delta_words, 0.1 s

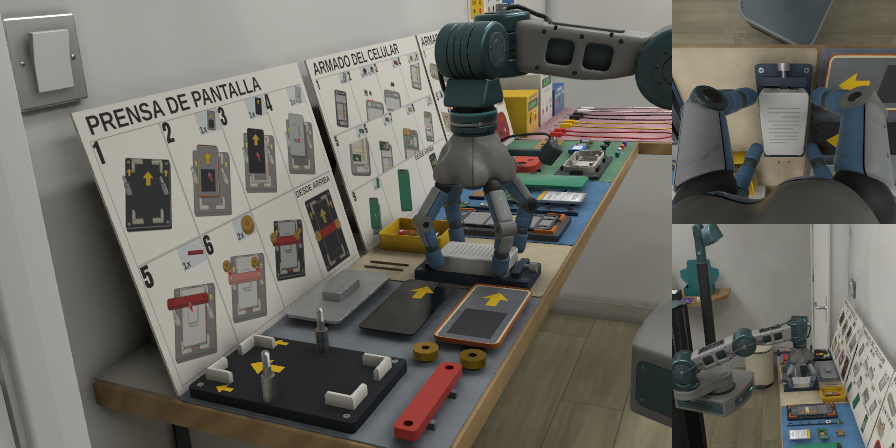R 162 339 933, 0 100 0, -96 0 -29, 99, tips 0 -59 157, 59 0 157, 0 59 157, -59 0 157. Camera 379, -2 30 96, 100 8 0

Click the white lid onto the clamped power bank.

R up 9 near 1 open 2t500497500i503500500m500503500r497500500
